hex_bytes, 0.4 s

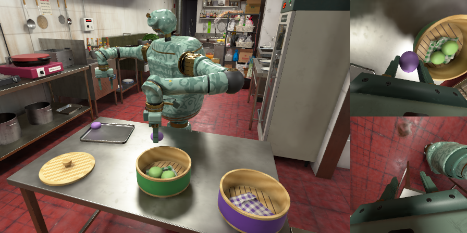R -452 410 1340, 0 100 0, 95 0 32, 60. L -73 432 742, 0 100 1, 7 1 -100, 46. Base. Camera 554, 1 42 91, 100 -1 0

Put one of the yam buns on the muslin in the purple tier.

800800800800800800754B47B527D88097ED7E696E800800800
